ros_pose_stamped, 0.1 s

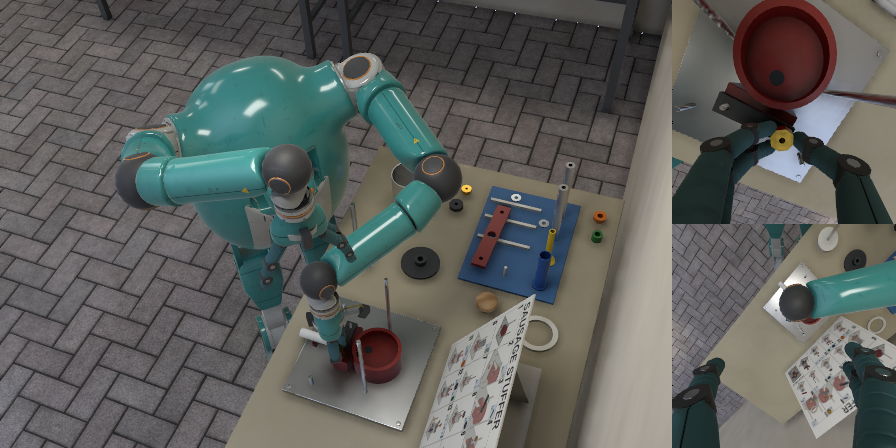R 501 -66 451, 0 0 -100, 0 100 0, 126, tips 0 -75 146, 12 74 147, -12 74 147. L 456 -31 82, 6 3 -100, 94 -34 5, 15, tips 0 17 145, 12 -16 146, -12 -16 146. Base. Camera 1247 -220 1463, -61 18 -77, 38 92 -10
right_pose: {position: {x: 0.5006, y: -0.0658, z: 0.4508}, orientation: {x: 0.000, y: 1.000, z: -0.002, w: 0.001}}
right_gripper: {position: 0.1261}
right_thumb: {thumb_x: 0.0000, thumb_y: -0.0749, thumb_z: 0.1456}
right_index: {index_x: 0.0115, index_y: 0.0736, index_z: 0.1467}
right_middle: {middle_x: -0.0115, middle_y: 0.0736, middle_z: 0.1467}
left_pose: {position: {x: 0.4555, y: -0.0313, z: 0.0818}, orientation: {x: 0.816, y: 0.577, z: 0.034, w: 0.007}}
left_gripper: {position: 0.0155}
left_thumb: {thumb_x: 0.0000, thumb_y: 0.0166, thumb_z: 0.1453}
left_index: {index_x: 0.0115, index_y: -0.0159, index_z: 0.1463}
left_middle: {middle_x: -0.0115, middle_y: -0.0162, middle_z: 0.1459}
base: {forward: 0.0000, left: 0.0000, turn_left: 0.000}

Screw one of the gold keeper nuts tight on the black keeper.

right_pose: {position: {x: 0.5008, y: -0.0660, z: 0.4503}, orientation: {x: 0.000, y: 1.000, z: -0.002, w: 0.001}}
left_pose: {position: {x: 0.4557, y: -0.0334, z: 0.0818}, orientation: {x: 0.936, y: 0.351, z: 0.034, w: 0.002}}
left_gripper: {position: 0.0003}
left_thumb: {thumb_x: 0.0000, thumb_y: 0.0066, thumb_z: 0.1413}
left_index: {index_x: 0.0115, index_y: -0.0056, index_z: 0.1423}
left_middle: {middle_x: -0.0115, middle_y: -0.0071, middle_z: 0.1427}
base: {forward: -0.0002, left: 0.0000, turn_left: 0.000}
